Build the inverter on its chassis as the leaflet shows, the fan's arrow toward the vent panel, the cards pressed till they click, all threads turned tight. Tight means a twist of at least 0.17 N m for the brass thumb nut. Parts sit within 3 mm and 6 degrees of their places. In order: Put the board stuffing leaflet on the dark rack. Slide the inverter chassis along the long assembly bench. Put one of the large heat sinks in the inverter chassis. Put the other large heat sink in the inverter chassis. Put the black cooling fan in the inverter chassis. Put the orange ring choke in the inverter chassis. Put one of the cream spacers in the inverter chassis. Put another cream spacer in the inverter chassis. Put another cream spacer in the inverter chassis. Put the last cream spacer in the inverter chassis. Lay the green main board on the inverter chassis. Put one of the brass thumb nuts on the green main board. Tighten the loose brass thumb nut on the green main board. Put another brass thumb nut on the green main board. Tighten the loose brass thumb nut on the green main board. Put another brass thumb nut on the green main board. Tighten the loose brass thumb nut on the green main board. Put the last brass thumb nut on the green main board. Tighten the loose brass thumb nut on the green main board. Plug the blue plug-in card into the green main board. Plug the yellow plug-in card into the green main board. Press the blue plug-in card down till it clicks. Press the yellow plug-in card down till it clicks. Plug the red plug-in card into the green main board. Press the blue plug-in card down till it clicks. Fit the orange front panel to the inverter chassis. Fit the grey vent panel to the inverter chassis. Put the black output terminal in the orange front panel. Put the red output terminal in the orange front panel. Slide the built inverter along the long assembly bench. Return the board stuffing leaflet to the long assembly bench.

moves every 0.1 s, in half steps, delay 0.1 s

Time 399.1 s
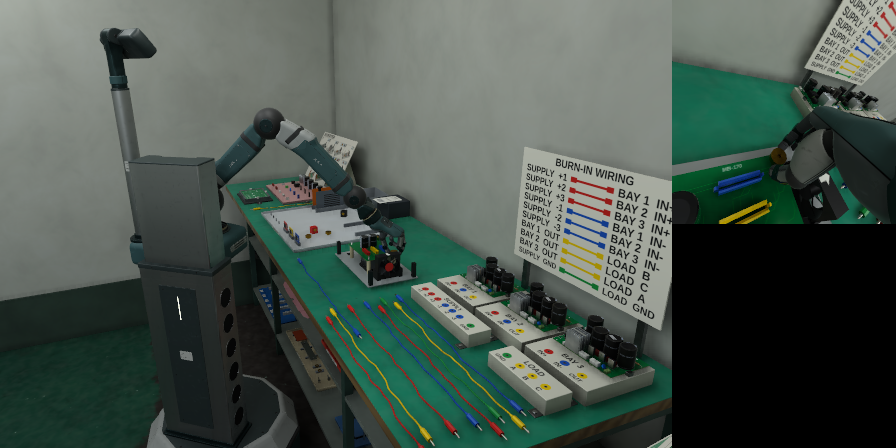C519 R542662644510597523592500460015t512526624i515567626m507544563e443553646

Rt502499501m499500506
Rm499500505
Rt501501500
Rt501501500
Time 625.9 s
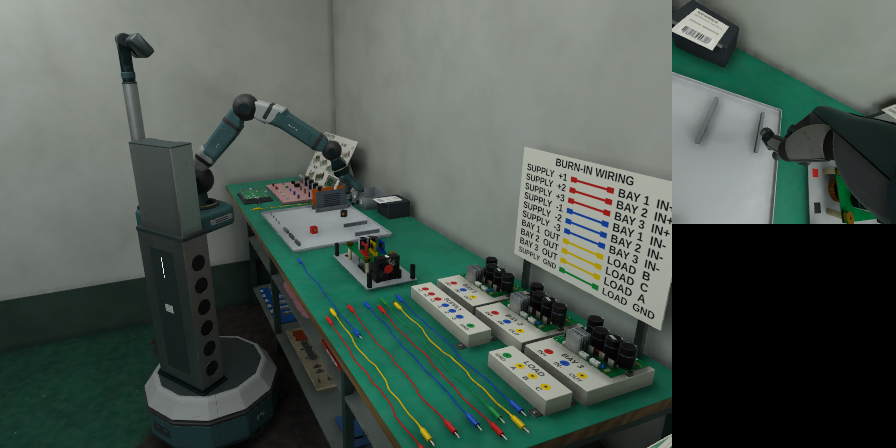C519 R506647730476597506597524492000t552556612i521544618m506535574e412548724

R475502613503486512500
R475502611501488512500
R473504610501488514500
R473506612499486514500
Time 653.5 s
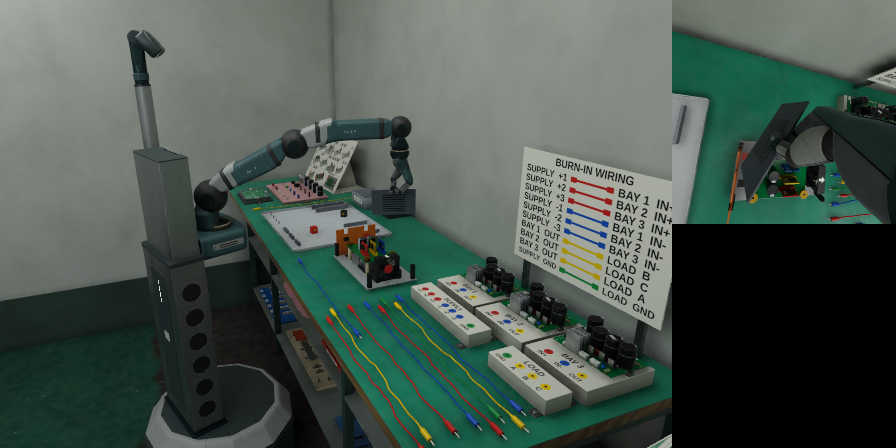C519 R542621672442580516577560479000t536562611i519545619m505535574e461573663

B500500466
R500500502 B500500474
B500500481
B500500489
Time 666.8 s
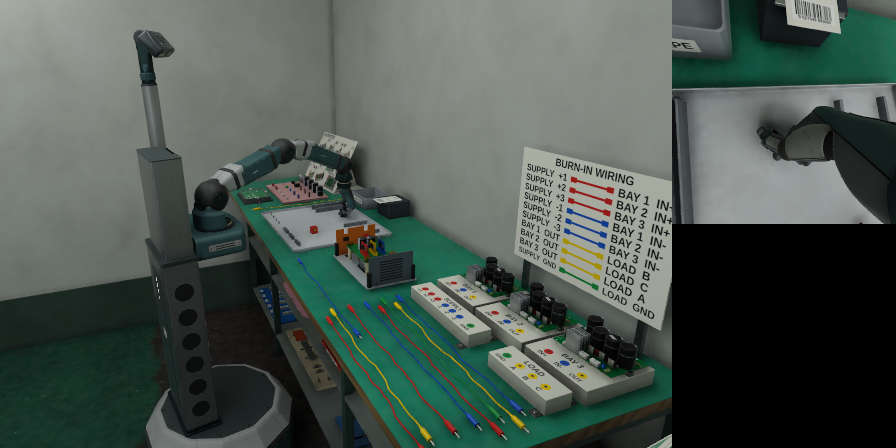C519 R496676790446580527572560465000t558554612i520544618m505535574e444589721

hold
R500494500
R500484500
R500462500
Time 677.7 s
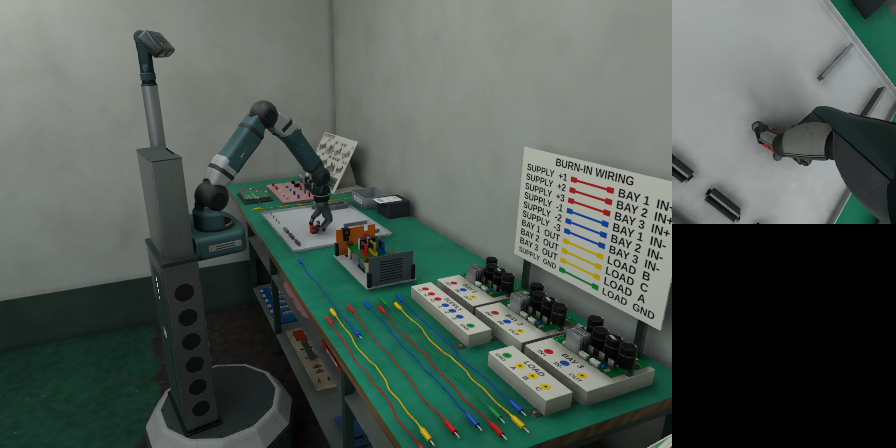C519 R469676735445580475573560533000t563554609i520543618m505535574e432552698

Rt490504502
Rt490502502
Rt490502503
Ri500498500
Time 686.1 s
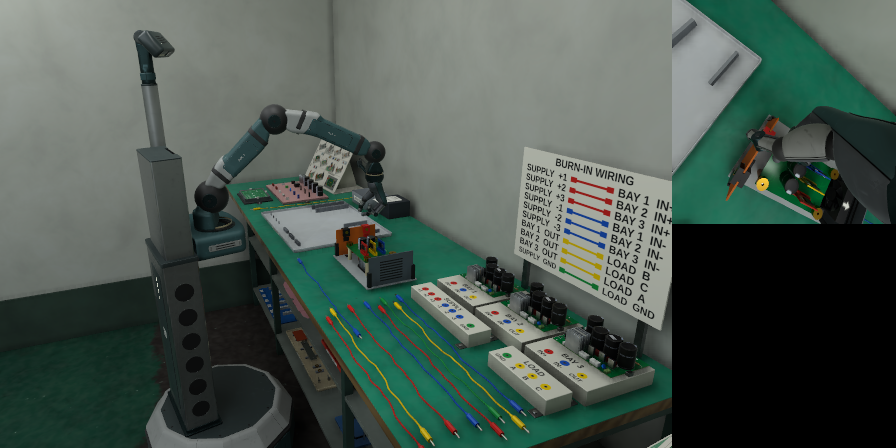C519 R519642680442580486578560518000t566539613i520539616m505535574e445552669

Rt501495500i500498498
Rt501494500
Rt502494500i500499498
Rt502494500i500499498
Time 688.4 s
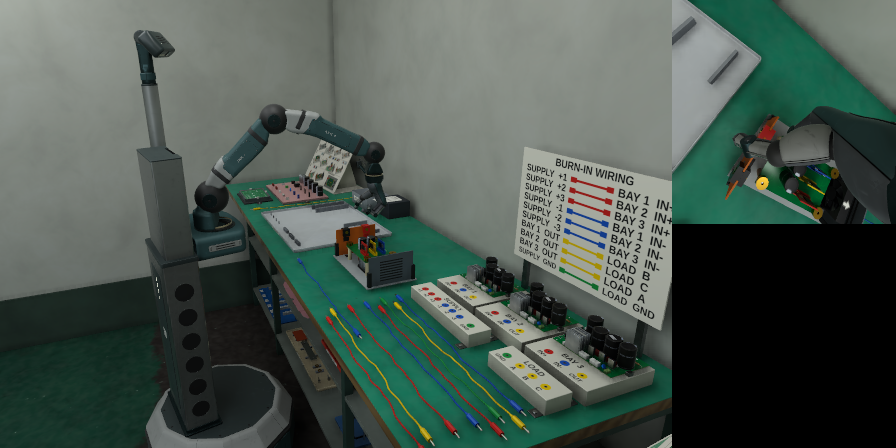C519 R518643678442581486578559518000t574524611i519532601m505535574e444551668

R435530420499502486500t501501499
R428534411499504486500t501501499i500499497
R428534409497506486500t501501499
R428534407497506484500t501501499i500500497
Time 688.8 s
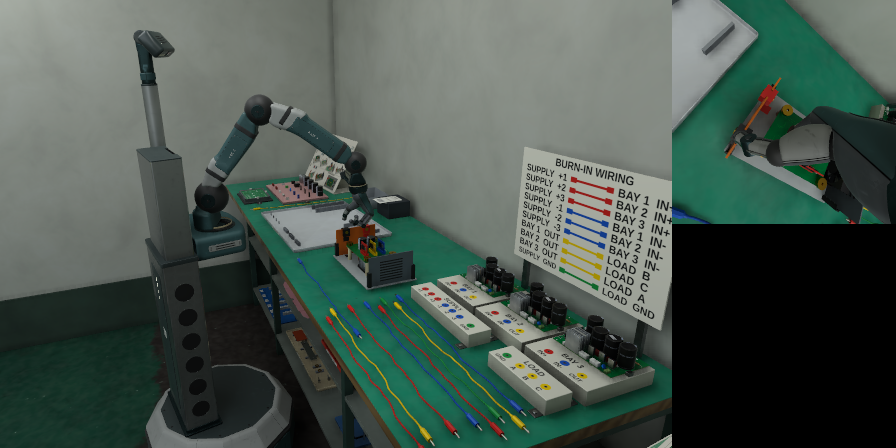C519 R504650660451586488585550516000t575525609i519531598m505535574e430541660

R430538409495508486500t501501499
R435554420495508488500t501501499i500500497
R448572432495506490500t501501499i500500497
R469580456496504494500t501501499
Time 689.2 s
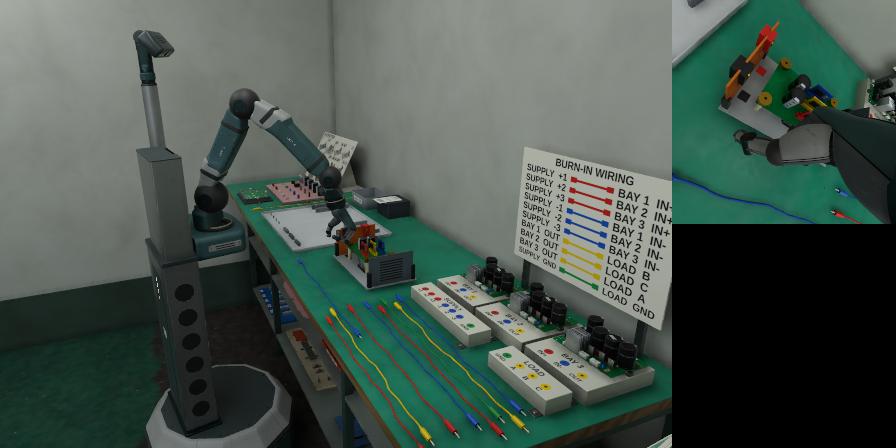C519 R491658645459590488590542510000t576526609i519530595m505535574e424538656

R485576477t501501499i500500497
R495560492t501501499i500500497
R498540498t501501499
R500518500t501501499i500500497
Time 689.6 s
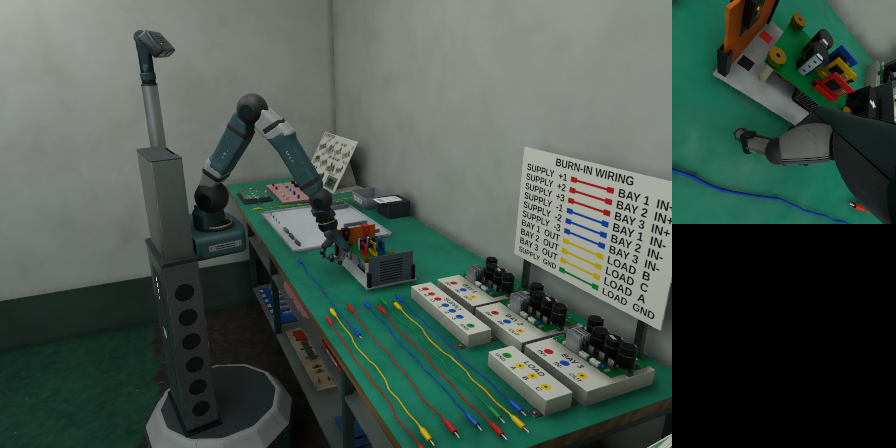C519 R487675639461591487591540508000t577528607i519530590m505535574e432543652

Rt501501499i500500497
Rt501501499
Rt502501498i500500497
Rt503500498
Ri500500497
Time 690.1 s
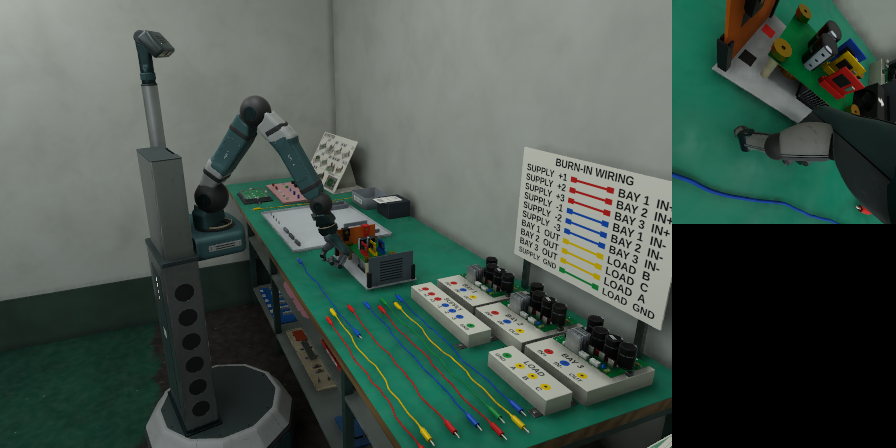C519 R487676639461591487591540508000t579529606i519530587m505535574e433544652

Rt503499498
Rt503498498i500500498
Rt503498498i500501498
Rt503498498i500501498
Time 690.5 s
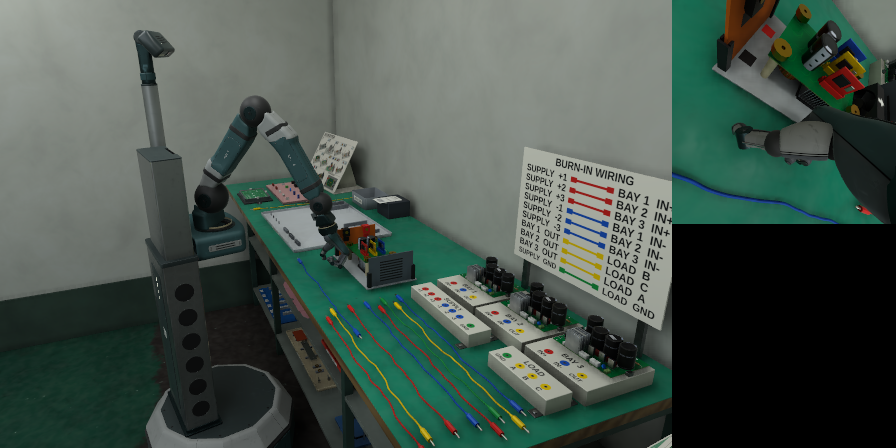C519 R487676639461591487591540508000t583527603i519531584m505535574e433544652

R500502500t509509489i500502493
R506514502500502498500t509509490
R510526505i500502494
R510530505500502498500t502503497i500502496
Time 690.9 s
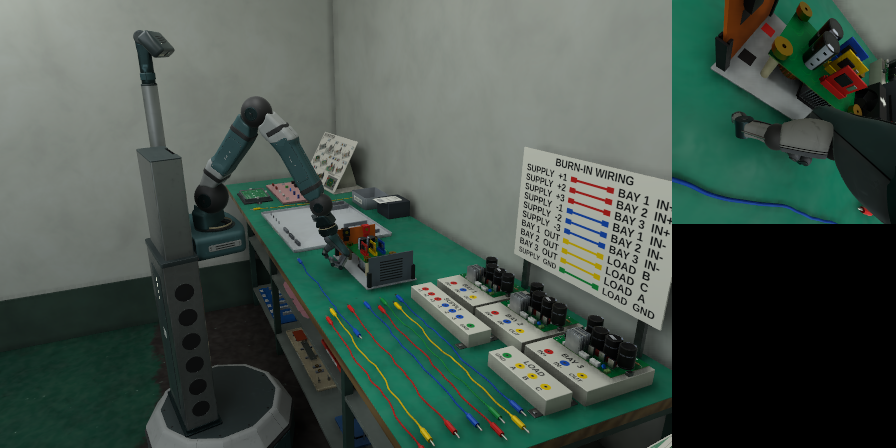C519 R488678639462592487592539507000t592534593i519533577m505535574e434544651

R508524503i500501498
R508516503
R508508505
R510502505t499501500
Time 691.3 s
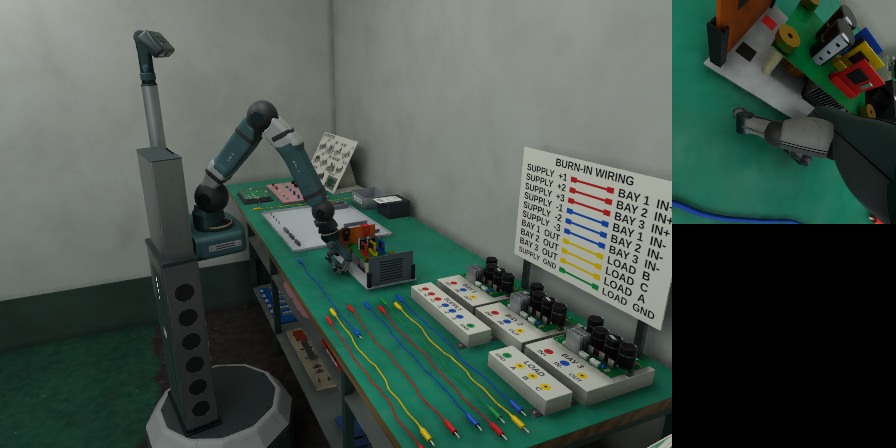C519 R489682640462592488592539506000t593536592i519534574m505535574e438547651

R510500505
R510500505500500500500
R510500505t499501500
R510500503
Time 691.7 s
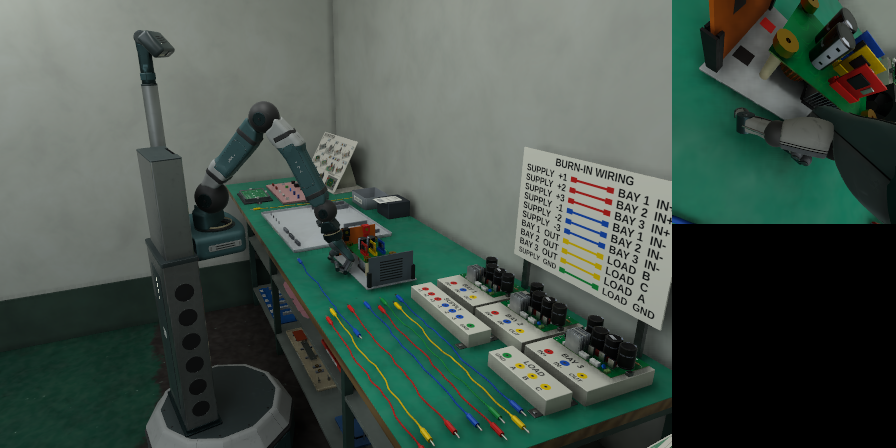C519 R492683641462592488592539507000t592537592i519534574m505535574e439548651

R510500503
R510500503
R512500503i501501501m500499500
R512500503500500500500i501503502
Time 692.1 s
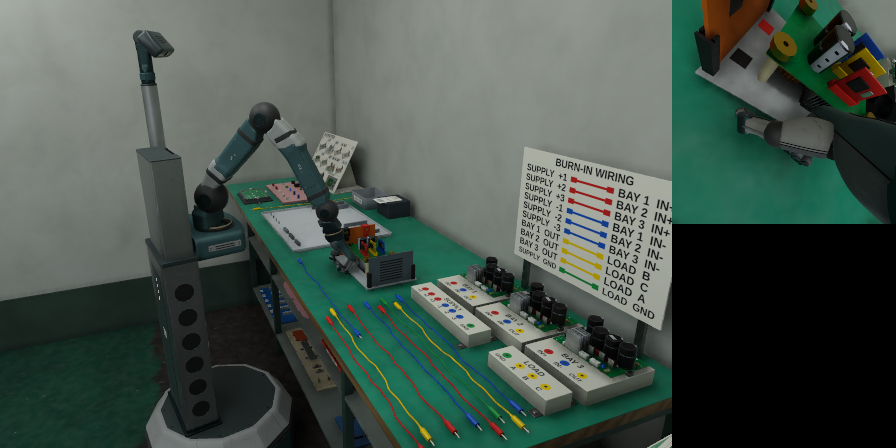C519 R493683641462592489592539507000t591538592i519533572m506534573e440549651

Ri501504504m500500502
Ri501506506m500502503
Ri500507508m500503504
Rt501500500i500507509m500505504
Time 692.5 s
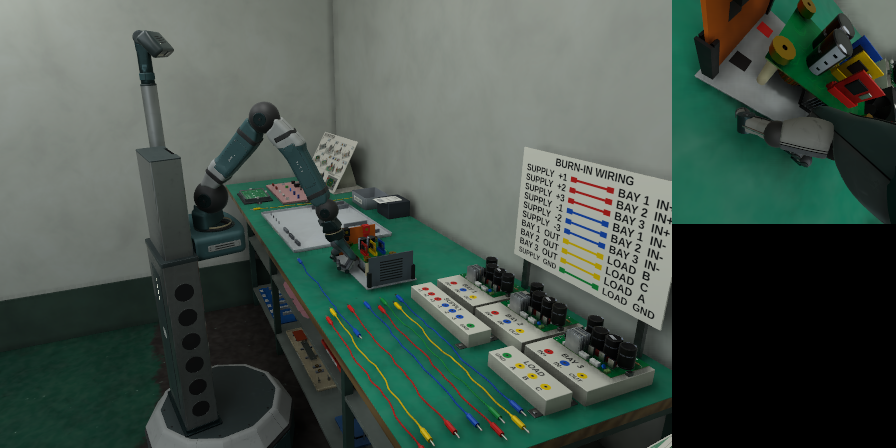C519 R493682642463592489592538506000t591538592i521534572m506534574e440549652

Ri499507510
Ri500507510m500504502
Rt500499500i499506509m499503502
R506510494i500503505m499502503
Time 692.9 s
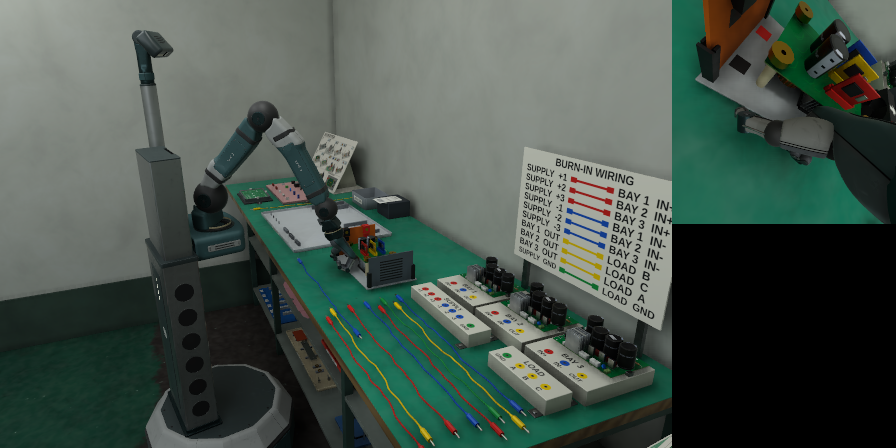C519 R494681642465593489593536506000t592537592i519538580m506536573e439548652

R497512492i500498497m498501504
R489512489i502494490m499501506
R481512487500498506500m499501506
R477510486m500501505
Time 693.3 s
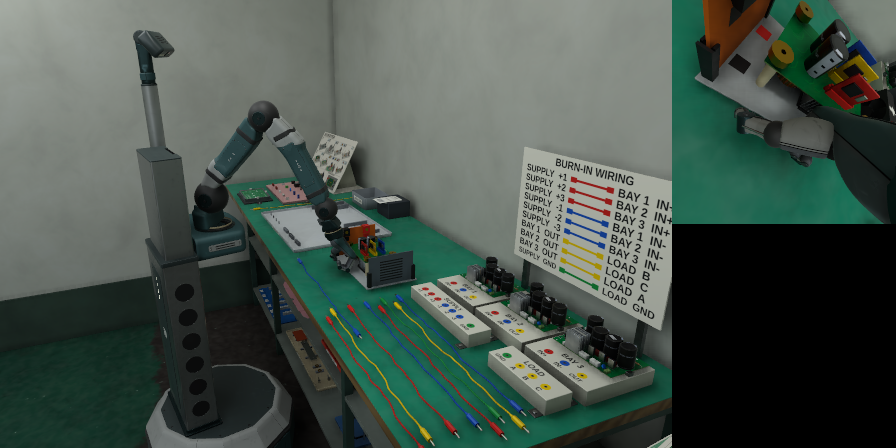C519 R493682642464593488593537506000t592537592i520535575m505535576e439548652

R481504489i501498497m501500500
R485500491m501499496
Ri500500499
Rm500499497
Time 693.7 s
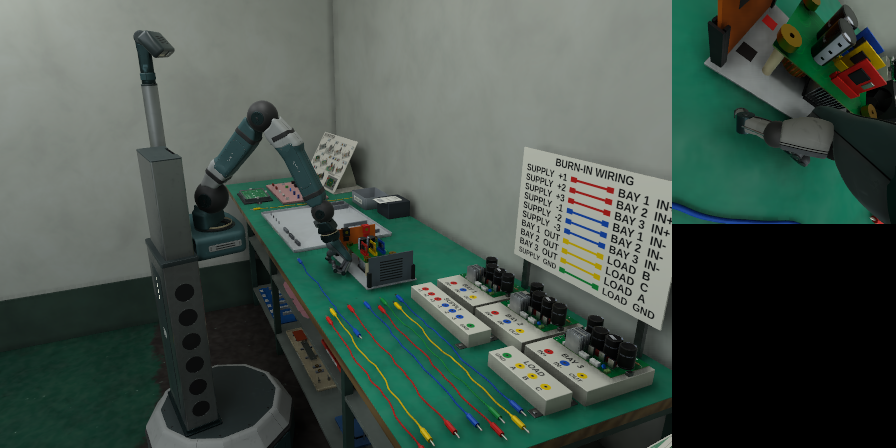C519 R489683640463592488592538506000t592536592i521532571m505535576e438548651

Rt500501500
Rm500500499
R498500500500500500500
R500500502
hold
R500502500
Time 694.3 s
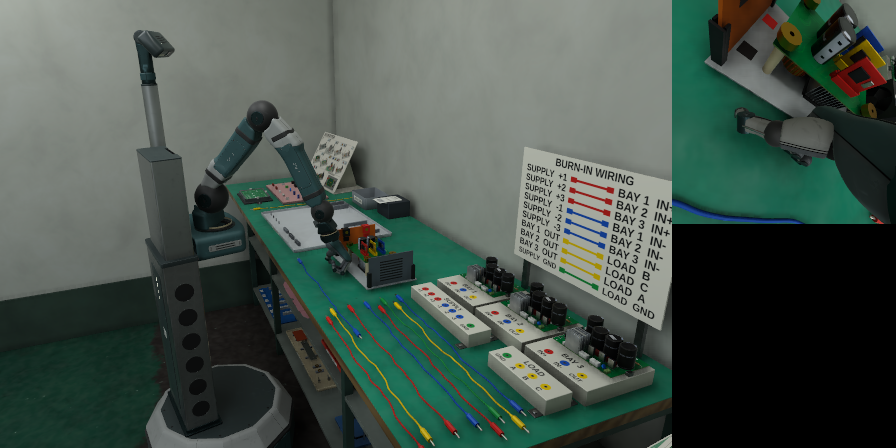C519 R489683640462592488592538506000t592537592i521532570m505535574e438547651

R500504500
R500504500
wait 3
Rm501500500
R498502500
hold
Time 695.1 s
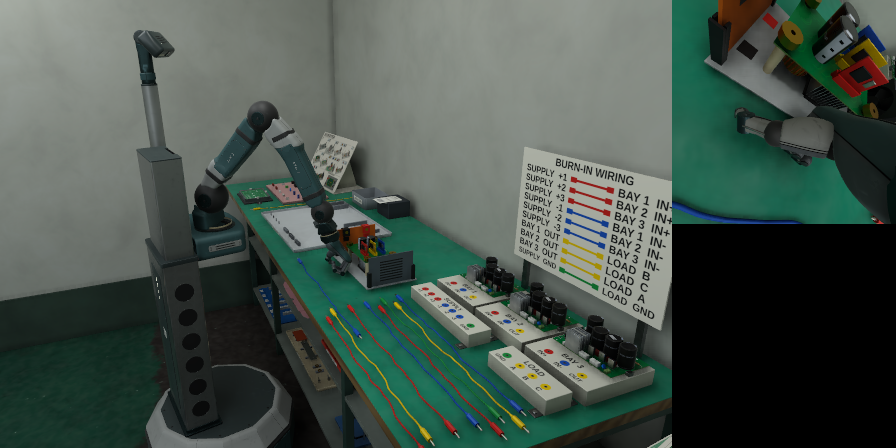C519 R489683640463592488592538506000t592537592i521532570m506535574e438548651

R498502500m500500501
hold
Rm499501501
R500502500m498501501
R506502502m498501500
R512502507
R514502507m500501500
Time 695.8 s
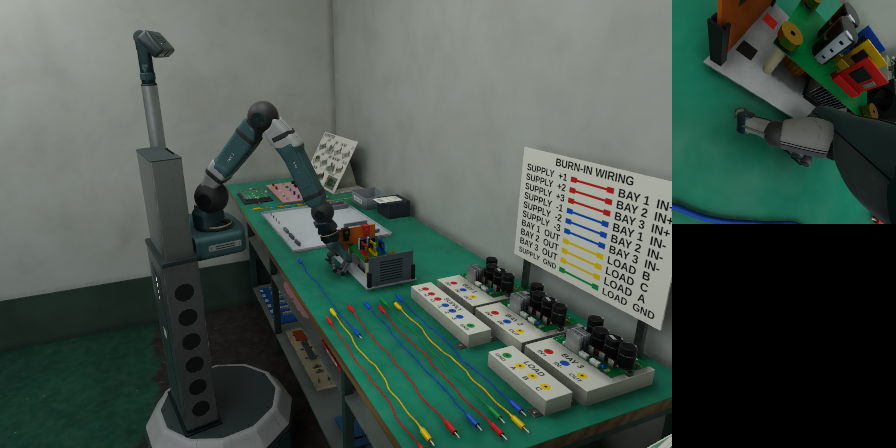C519 R490683640463592488592538506000t592537592i521532570m504535574e439548651

R512502505m501501501
R512502503m502501501
R512502503m503501502
R512502503m503501502
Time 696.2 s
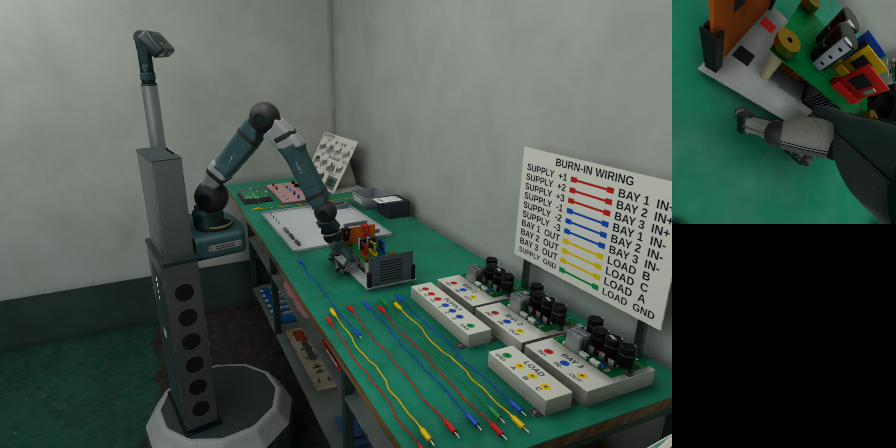C519 R492683641463592488592538507000t592537592i521532570m506535573e440549651

R512500505m502500503
R514500503500500500500m500501504
R518500503m497502505
R520500503m495504505
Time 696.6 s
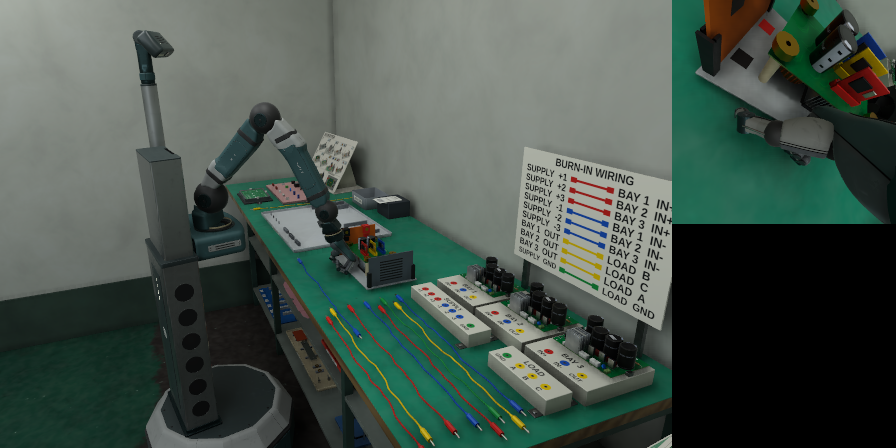C519 R493683642463592489592538506000t592537592i521532570m508533573e440549652

R522500503m495506506
R520502503m496509507
R520504503500496504500m497509507
R518504503m500509507
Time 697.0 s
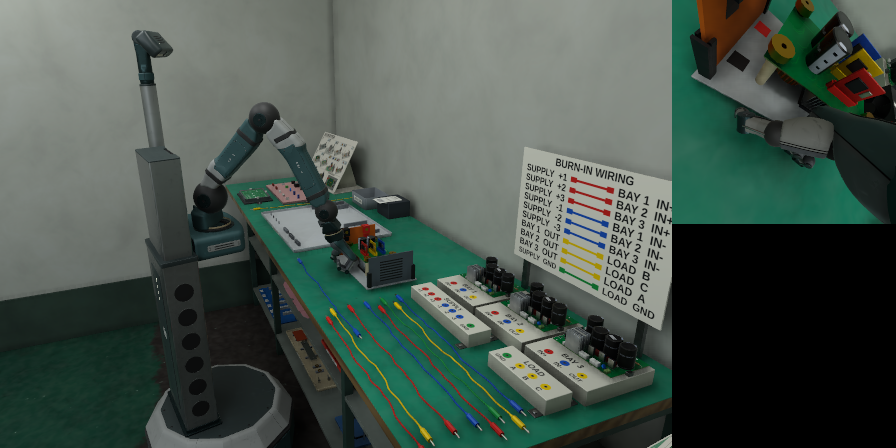C519 R493683642464593490593536505000t592537592i521532569m503534571e440549652

Rm502508509
Rm505506511
Rm504506513
Rm503506515
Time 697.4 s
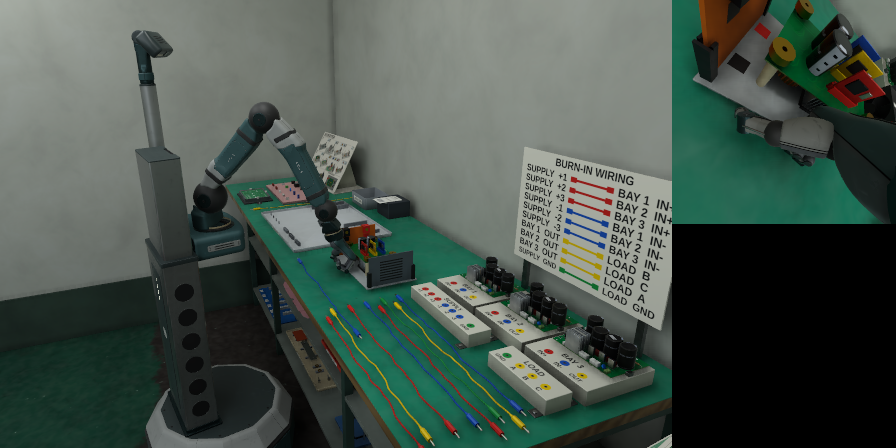C519 R493683643464593490593536505000t592537592i521532569m508533571e440549652

Rm500506514
Rm498507512
R513504489498494506500m495508508
R505504486498490506500m494510505
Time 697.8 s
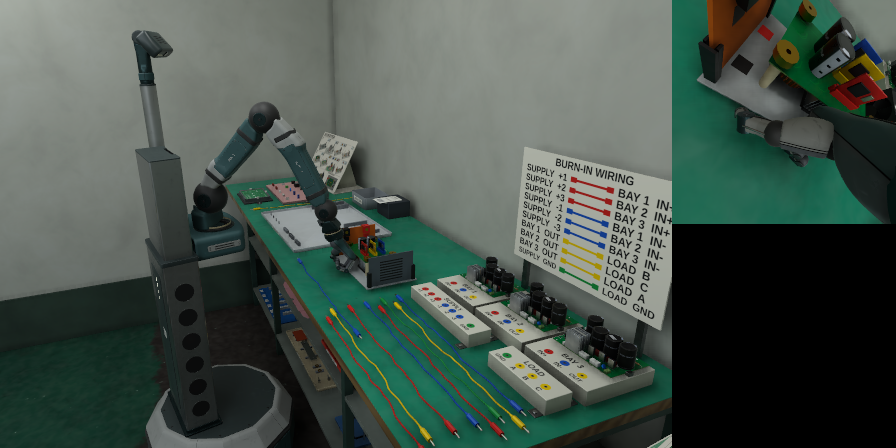C519 R493683643465593489593536506000t592537592i521532570m508532575e440549652

R497504484498490506500m495511503
R491504485498490506500m496511503
R487504487497490508500m499509502
R485502487497490508500m501503502
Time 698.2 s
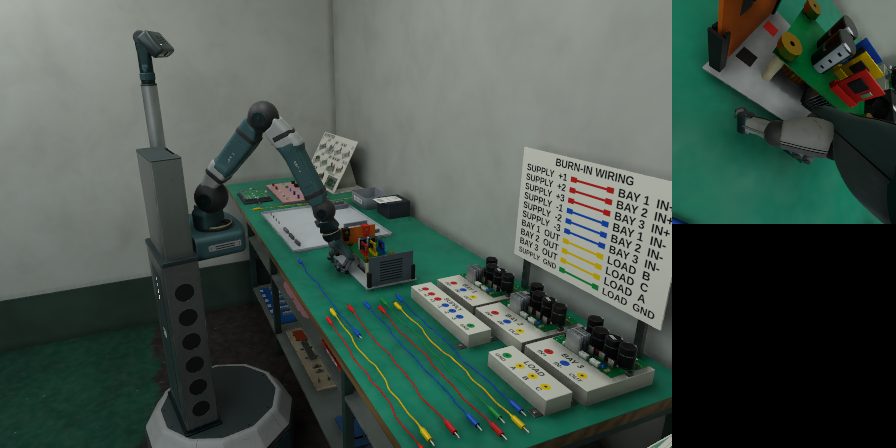C519 R491683640465592485592537510000t592537592i521532570m502542575e439548651

R485492489m504495501
R487484489498496502500m505489497
R493478491498498496500m505489497
R498478496497500490500m501495498
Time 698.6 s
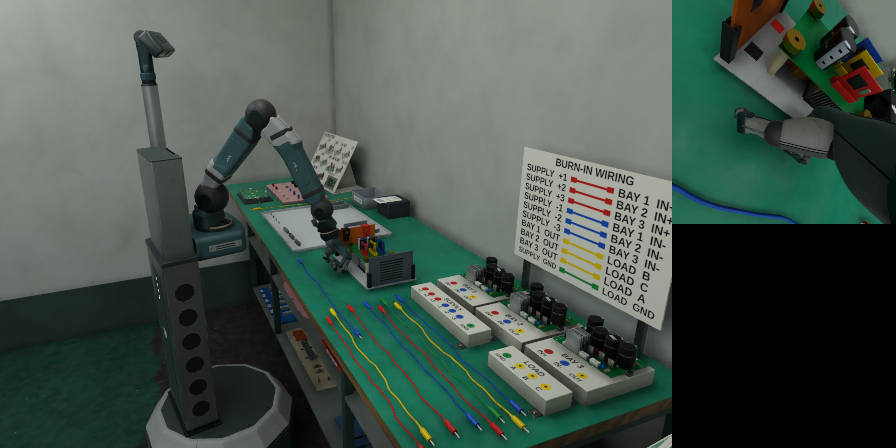C519 R489680639465592482592538513000t592537592i521532570m507534574e435545651

R502486496497502486500m499500500
R502494496497502484500m498503500
R502498498497502484500
R502498498497502482500
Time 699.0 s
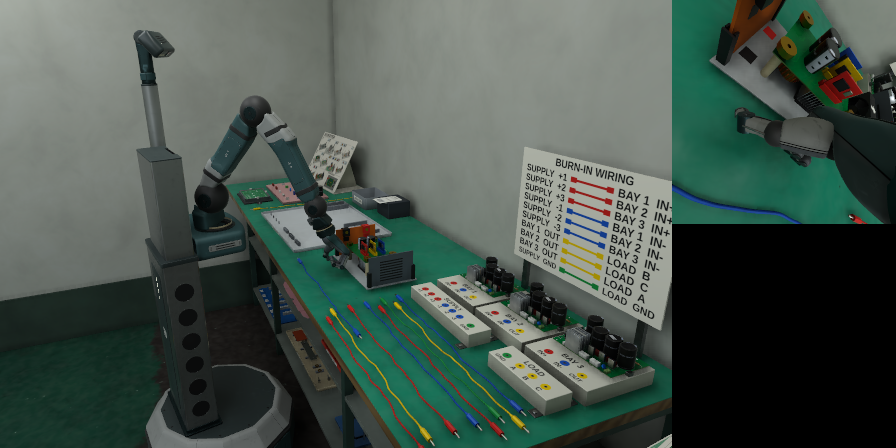C519 R489678638474595481595529511000t592537592i521532570m506534574e433544652

R504498500497502482500
R506500500497500484500
R508502501497500486500
R510502501497500486500
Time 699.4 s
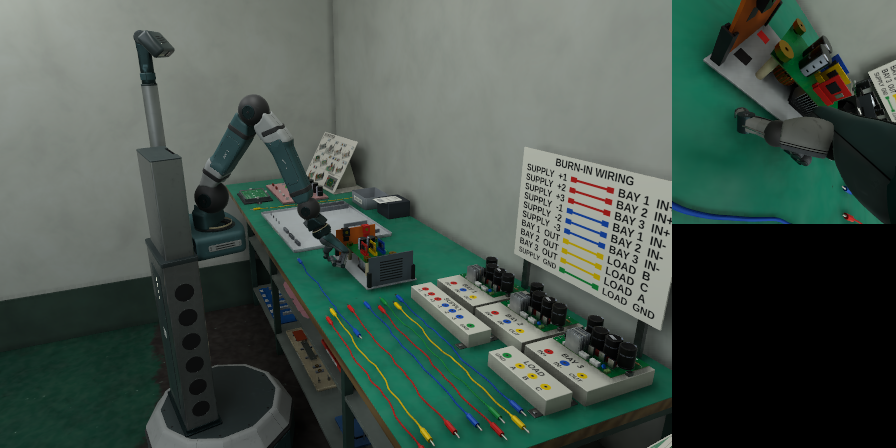C519 R491678638487597478598516509000t592537592i521532570m506535574e432543652

R510502503497500488500
R512502503499500488500
R512502503499500488500
R512502503497498488500
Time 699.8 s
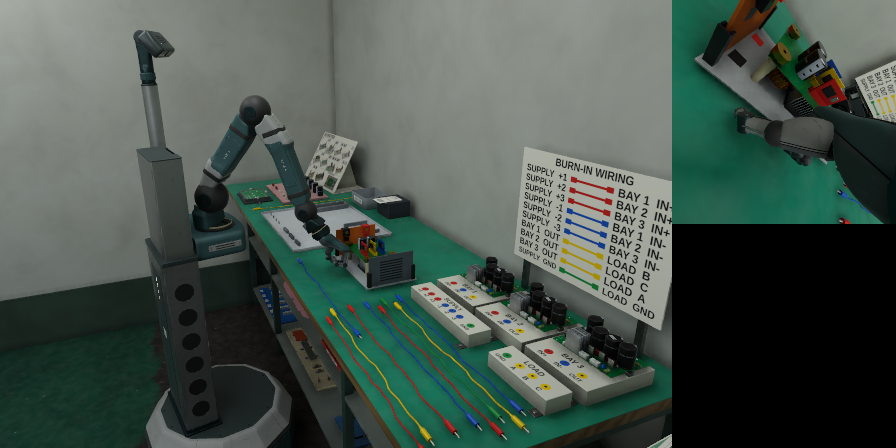C519 R493678638494597477599508509000t592537592i521532570m506535574e432543652

R512502503497498488500
R512502503499500488500
R510502503499500490500
R508502503499500492500
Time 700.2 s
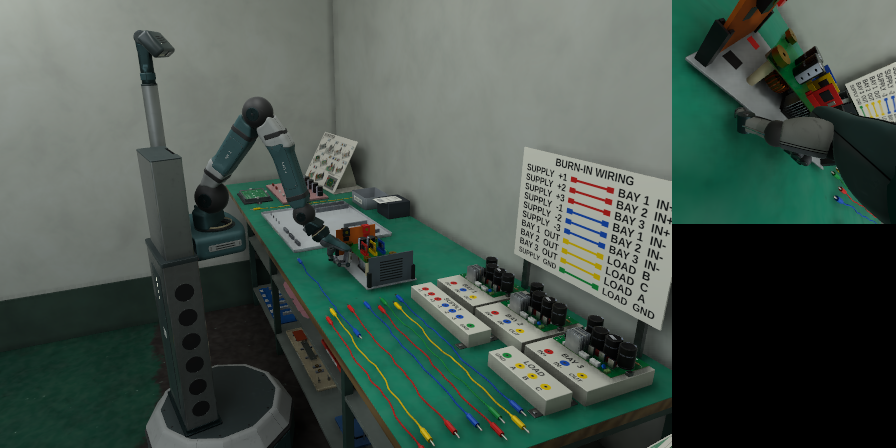C519 R497678639504597475600499510000t592537592i521532570m506535574e435545652

hold
R502500502500500498500
hold
R500500500
Rt511480492
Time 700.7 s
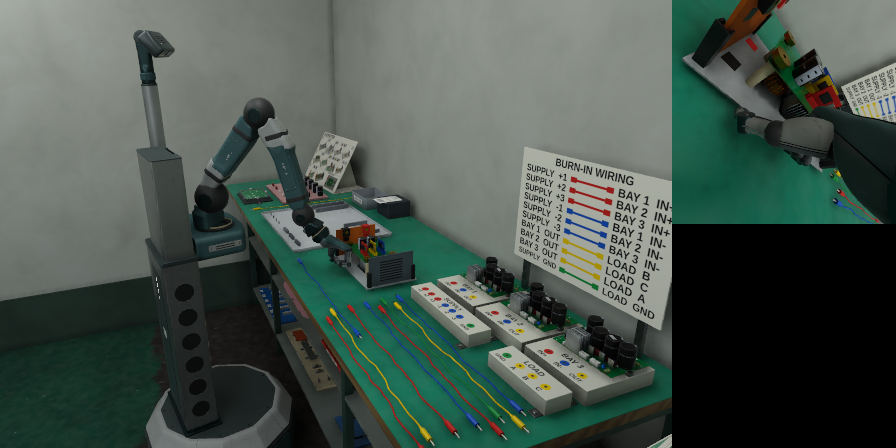C519 R497678639506597475599497510000t592537592i521532570m506535574e435545652

Rt511491489
Rt509493490
Rt504501494
hold
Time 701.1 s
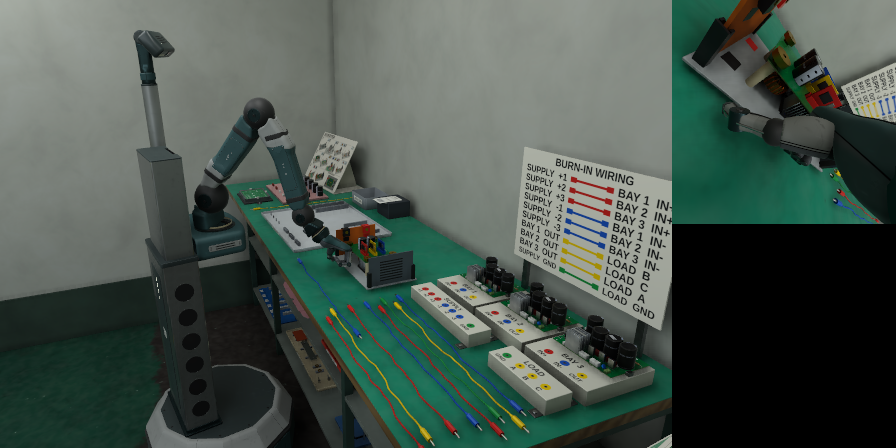C519 R497679639506597475599497510000t602527582i521532570m506535574e435545652

hold
hold
hold
hold
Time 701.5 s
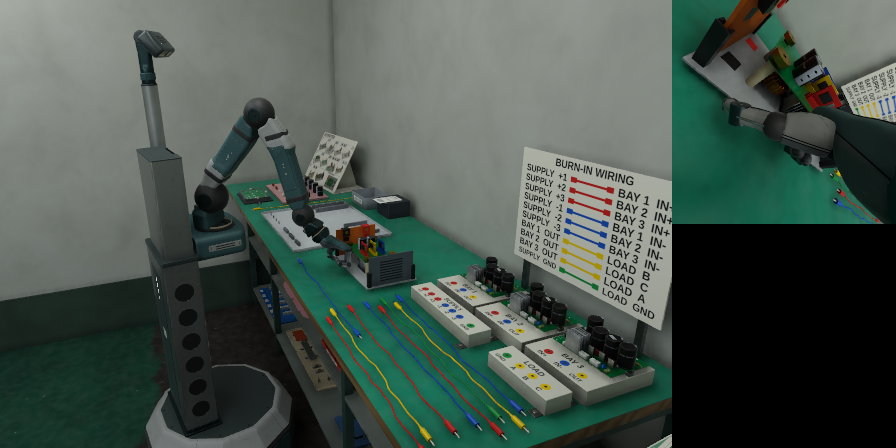C519 R497679639506597475599497510000t604527580i521532570m506535574e435545652

hold
R508500503
R516502505
R520502507502500498500
R520502507
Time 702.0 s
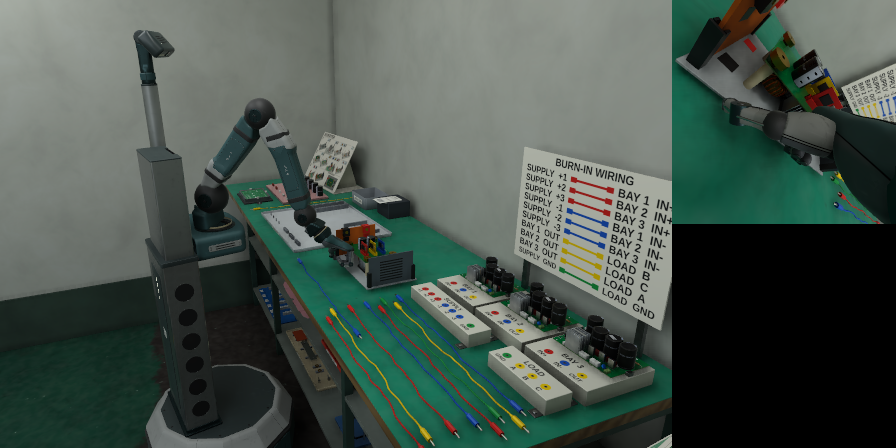C519 R500679640506597476599496510000t604527580i521532570m506535574e436546652

R516502507
R512502505
R510500505502500500500
R510500505
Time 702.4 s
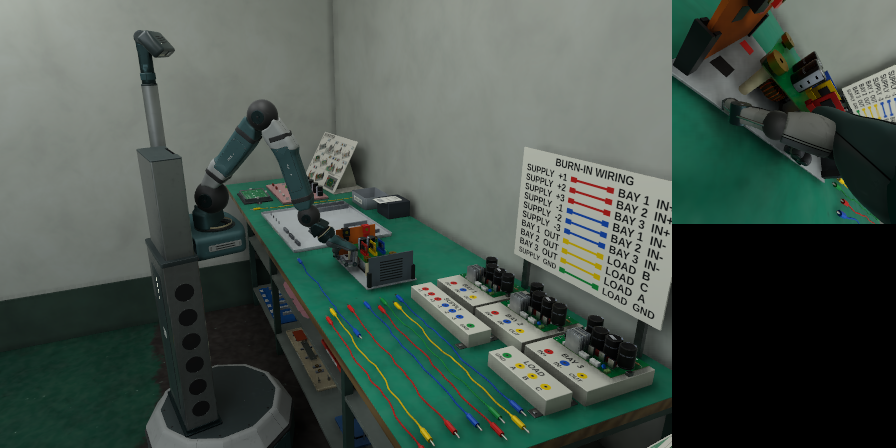C519 R502679641506597477599496510000t604527580i521532570m506535574e438547653

R512500505
R516500503
R518500499
R520500493m499500500
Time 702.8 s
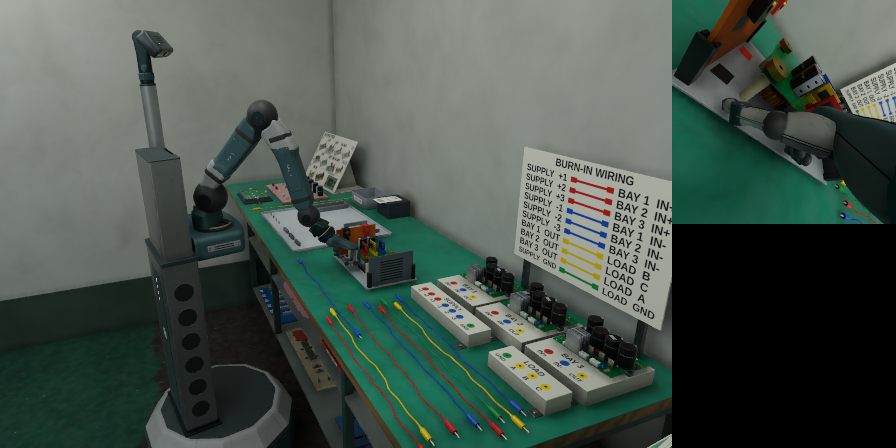C519 R503679643508597479599493509000t604527580i521531568m506535574e438547653

R521502489496498506500m499500501
R521502483m498501502
R521502481m498502503
R522502477m499503504
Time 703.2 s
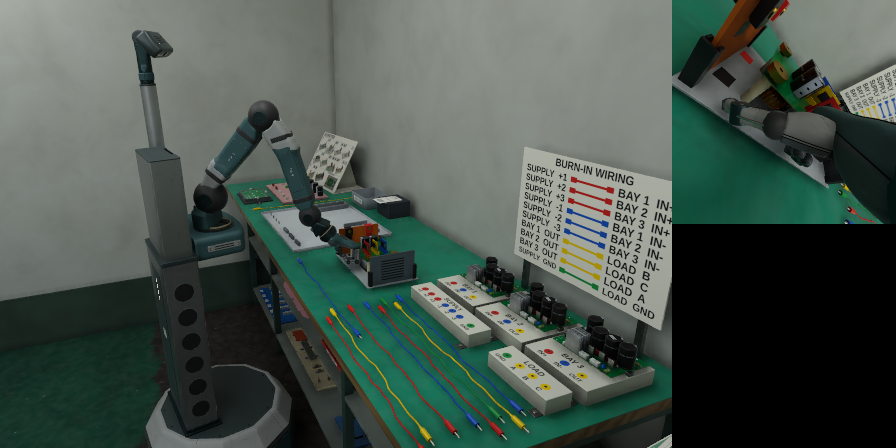C519 R505679646510598481599491509000t604527580i521531568m505534573e439548655

Rm500504505
Rm501505506
Rm502506505
R512502477497500508500m503505505
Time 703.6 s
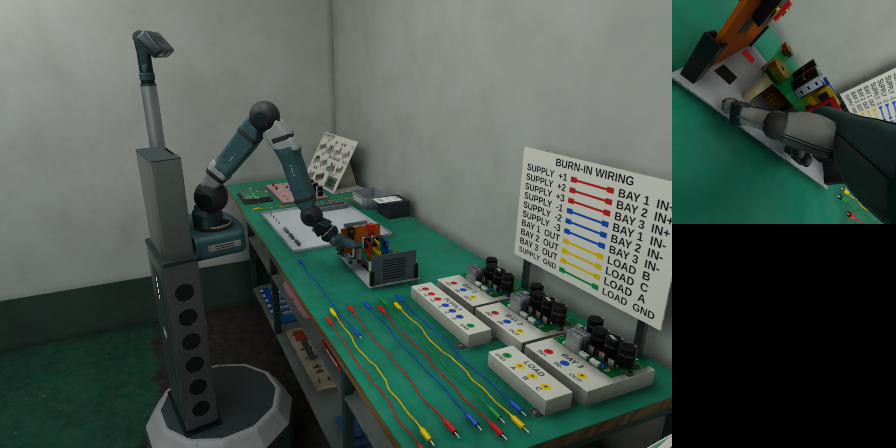C519 R506679645510597479599492511000t604527580i521532570m505536576e440548654

Rm503503503
Rm501500500
R507498488m499496497
Rm496494494
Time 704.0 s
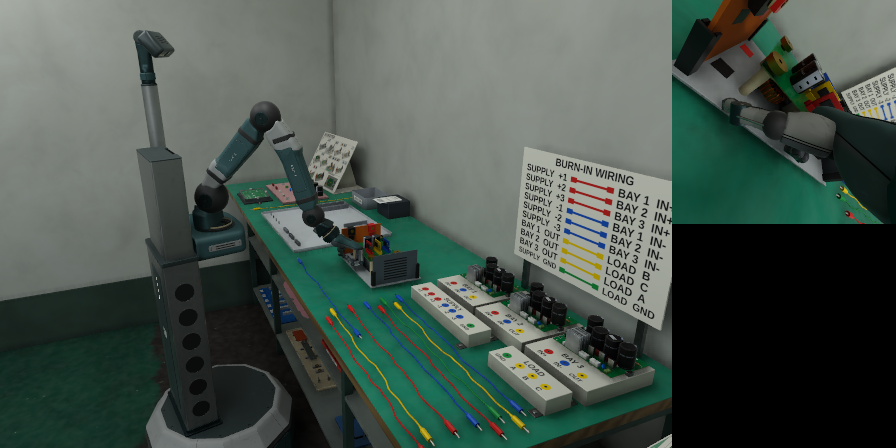C519 R507679643509597478599493510000t604527580i521532570m508538577e440548654

R500500494m494493493
R496500500502502502500m497497497
R492500501504504502500m500501501
R495500492502504502500m503503503
